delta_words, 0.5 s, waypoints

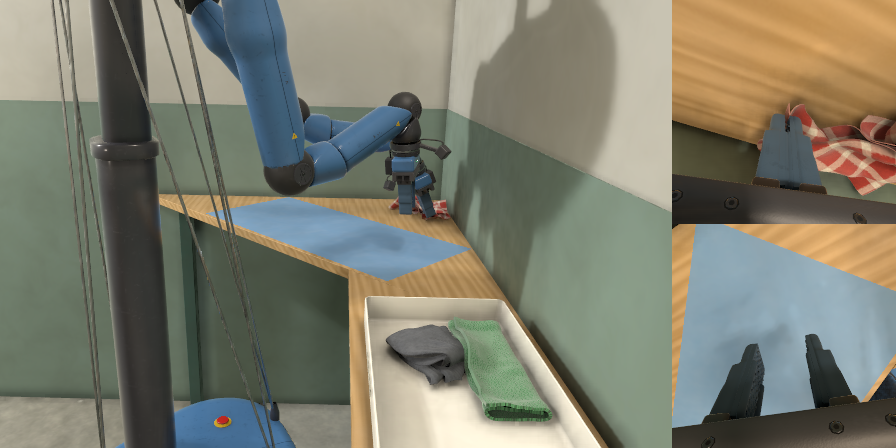R 172 320 1260, 9 99 8, -27 10 -96, 39. L 277 412 1556, 39 91 10, -24 0 97, 2. Base. Camera 1241, 1 28 96, 100 -2 0

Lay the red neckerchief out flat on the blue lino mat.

R left 2 down 2 away 9 L left 168 up 13 near 57 tipnear 2 cw 5 tipleft 9 open 3 B500500500
